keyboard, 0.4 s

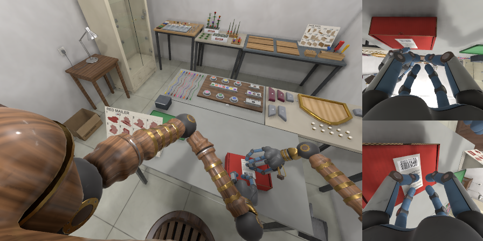R 411 809 344, -64 76 10, -35 -41 84, 31, tips 0 -26 179, 24 0 179, 0 25 179, -44 -1 186. L 297 751 233, 28 63 72, -78 59 -22, 23, tips 0 22 179, 22 0 179, 0 -21 179, -21 1 179. Base. Camera 931, 0 77 64, 100 0 0

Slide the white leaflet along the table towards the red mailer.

R> a4 r1 s15 ring 18 4 -6 L> a18 r12
